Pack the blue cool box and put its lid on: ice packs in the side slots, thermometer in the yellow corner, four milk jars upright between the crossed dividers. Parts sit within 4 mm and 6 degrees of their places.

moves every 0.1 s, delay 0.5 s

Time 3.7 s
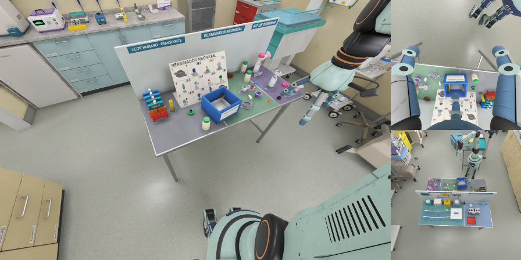C555 R596583336500600500400500495142t500418647i571541647m429541647e558508258 E497555

hold
R500503500
R500510499e500509500
R500517499e499519500
R500523498e500526501
R500524499500500500500e500525501
R500522501e500523501
R500522502e500522500
R500519500e499521500
R500519500e499520500
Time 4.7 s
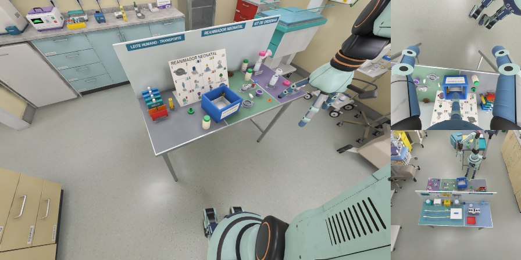C555 R596584335500600500400500495142t500418647i571541647m429541647e558508258 E497555

R500519501e499520500
R500519501e499520500
R500518500e499520499
R500514500e498519499
hold
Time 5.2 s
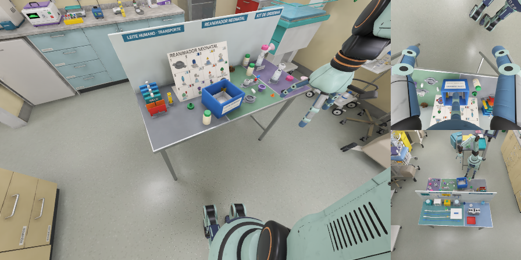C555 R597584335500600500400500495142t500418647i571541647m429541647e558508258 E497555

hold
hold
R500502500500500500500
hold
hold
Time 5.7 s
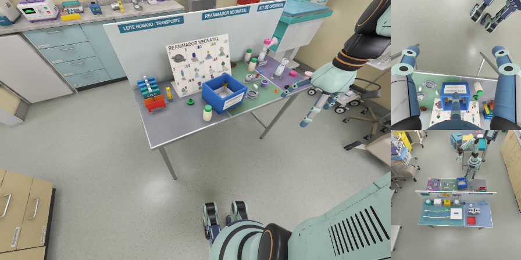C555 R597582334500600500400500495142t500418647i571541647m429541647e557509257 E497555

R500500500503497500500
R500500500506493500500t500504500i496498500m504498500
R500500499507492499500t500512500i490494500m510494500
R500500499507493499500i490494500m510494500
Rt500509499i491495499m509495499
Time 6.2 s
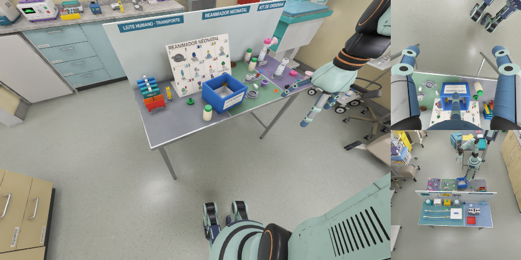C555 R597583334500600500400500495142t500418647i571541647m429541647e557509257 E497555

Rt500506500i491495500m509495500
Rt500506500i490495500m510495500
Rt500506500i490494500m510494500
Rt500507500i490494500m510494500
Rt500507500i490494500m510494500
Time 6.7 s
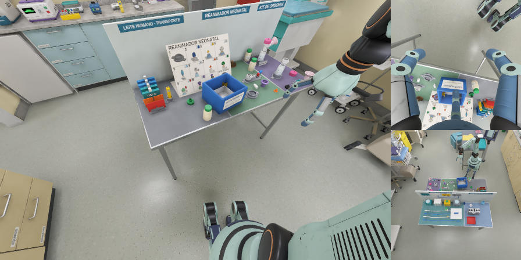C555 R597583334500599510401502483122t500431647i559534647m441534647e555507252 E497555

Rt500508500i490494500m510494500 B506501505
Rt500508500i490494500m510494500 B517502514
Rt500509500i490494500m510494500 B529503525
Rt500509500i489494500m511494500 B540504534
Rt500511500i489494500m511494500 B549505542
